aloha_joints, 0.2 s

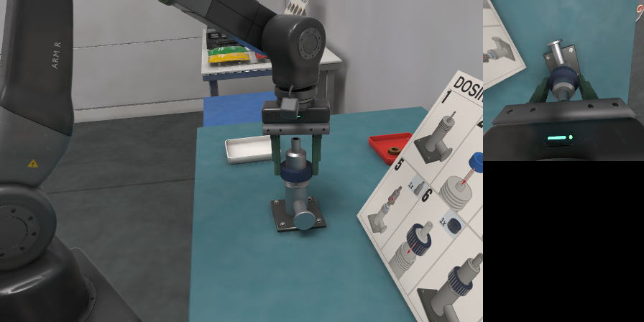R joints 7 31 91 0 57 131, 507 -118 104, 0 0 -100, -67 74 0, 56. Torso joints 441. Camera 16 -578 461, 56 70 -45, 76 -65 -7
[0.117, 0.547, 1.595, 0.002, 1.001, 2.286, 0.51, 0.441]

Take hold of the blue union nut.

[0.115, 0.546, 1.603, -0.004, 0.988, 2.744, 0.60, 0.441]
